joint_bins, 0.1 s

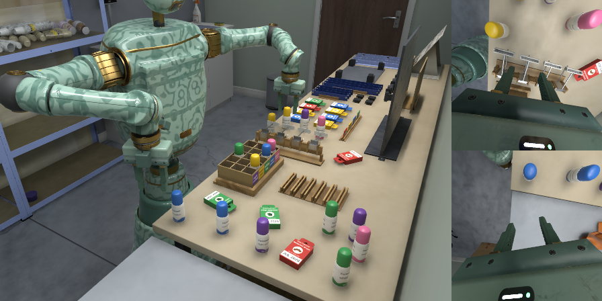R joints 121 72 -119 114 -115 98 -111, 410 -369 187, 0 1 -100, 86 52 0, 51. L joints 97 74 -97 122 120 -104 1, 383 339 160, -1 1 -100, 98 18 -1, 50. Torso joints 354. Base. Camera 1047 -832 697, -57 67 -48, 77 64 -2

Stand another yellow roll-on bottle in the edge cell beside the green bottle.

128 128 128 128 128 128 128 117 128 128 128 128 128 128 128 115 128 126 121 137
